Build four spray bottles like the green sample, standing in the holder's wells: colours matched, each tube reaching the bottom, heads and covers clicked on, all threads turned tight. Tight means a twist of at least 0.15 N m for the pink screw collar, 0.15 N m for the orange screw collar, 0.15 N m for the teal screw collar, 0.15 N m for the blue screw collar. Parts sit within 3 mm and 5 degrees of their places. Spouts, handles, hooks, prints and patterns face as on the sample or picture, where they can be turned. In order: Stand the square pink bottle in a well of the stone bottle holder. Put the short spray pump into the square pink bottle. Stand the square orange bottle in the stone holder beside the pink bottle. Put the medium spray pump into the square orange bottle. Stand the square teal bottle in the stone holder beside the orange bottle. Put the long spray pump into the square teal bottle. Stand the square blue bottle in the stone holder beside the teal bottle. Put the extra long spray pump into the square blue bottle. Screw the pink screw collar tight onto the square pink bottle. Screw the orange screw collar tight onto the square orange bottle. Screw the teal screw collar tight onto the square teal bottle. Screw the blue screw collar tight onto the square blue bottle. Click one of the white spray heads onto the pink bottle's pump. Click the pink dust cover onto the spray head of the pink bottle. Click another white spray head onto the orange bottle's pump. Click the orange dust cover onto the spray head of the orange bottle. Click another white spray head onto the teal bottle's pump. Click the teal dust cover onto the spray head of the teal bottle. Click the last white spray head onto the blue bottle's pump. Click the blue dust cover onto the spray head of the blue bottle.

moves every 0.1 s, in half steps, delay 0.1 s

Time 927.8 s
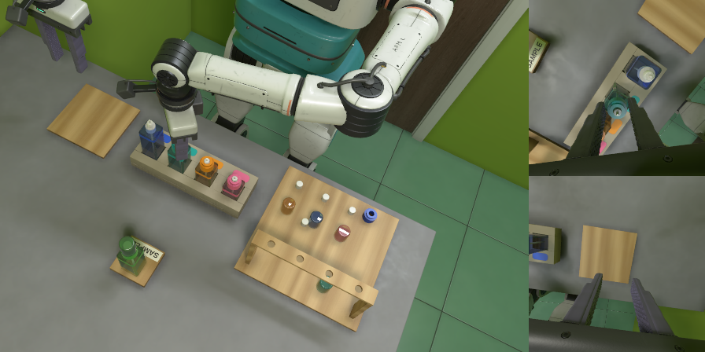C562 R424709415500600500410500544047e412656487 L482726379500600500472500596037e555654362

L502470500
L514454498500498500500
L531446494500492500500
L558462488500474500500
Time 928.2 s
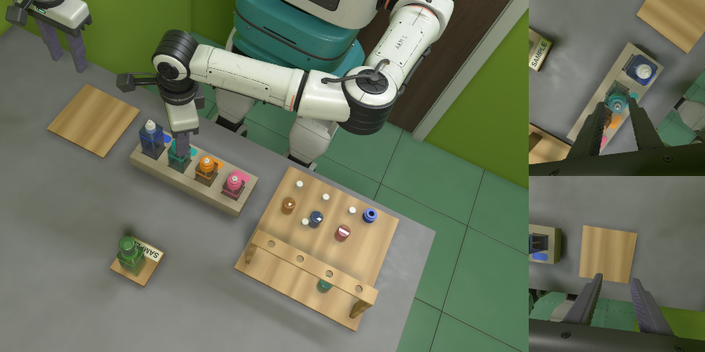C562 R424709415500600500410500544047e412656487 L483720379500600500472500596037e556650361

L581488483500454500500
L594510479500438500500e589492468
L600520479500428498500e595496473
L599526481502426498500e596504479
